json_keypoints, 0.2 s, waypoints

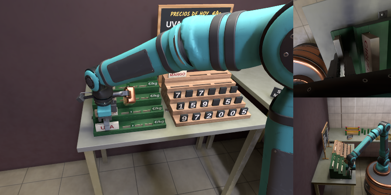R 339 568 -4, 0 0 -100, 91 42 0, 10. Camera -169 280 526, 80 20 -57, 25 -97 2
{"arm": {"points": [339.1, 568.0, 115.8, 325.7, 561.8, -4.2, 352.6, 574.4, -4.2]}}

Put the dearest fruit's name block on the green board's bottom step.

{"arm": {"points": [339.1, 567.9, 115.5, 316.5, 557.6, -4.5, 361.5, 578.5, -4.5]}}
